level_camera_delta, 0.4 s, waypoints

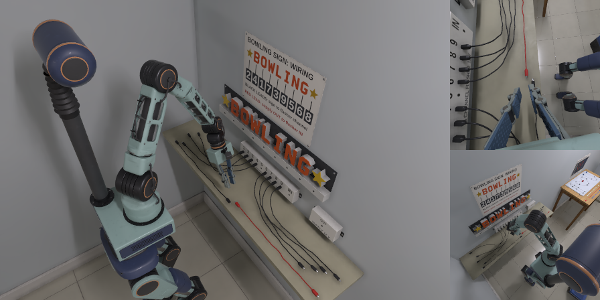R 26 1103 974, 26 93 -25, -70 1 -71, 22. Base. Camera 1205, 0 68 73, 100 -1 0

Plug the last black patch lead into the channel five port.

R486540485500525501500
